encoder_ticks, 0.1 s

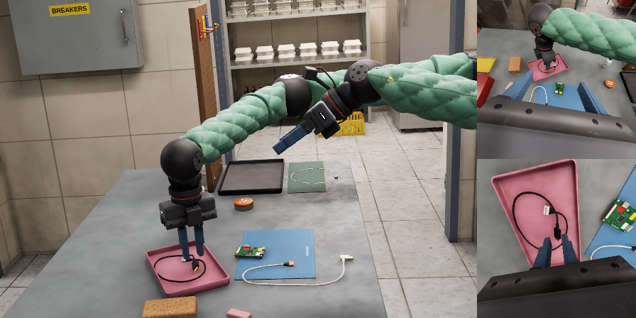R joints 90 48 -92 66 90 -87 129, 960 -506 49, 0 0 -100, -93 37 0, 21. L joints 93 5 -82 92 56 -54 36, 792 -376 266, 52 -64 -57, -83 -54 -14, 89. Torso joints 589. Camera 1669 407 618, -66 -69 -31, -70 71 -8
3070,2592,1002,2794,3076,1053,3521,21,3109,2107,1109,3095,2689,1432,2461,89,589

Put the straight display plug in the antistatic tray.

3088,2593,1013,2796,3078,1025,3521,27,3109,2107,1109,3095,2689,1432,2461,89,589
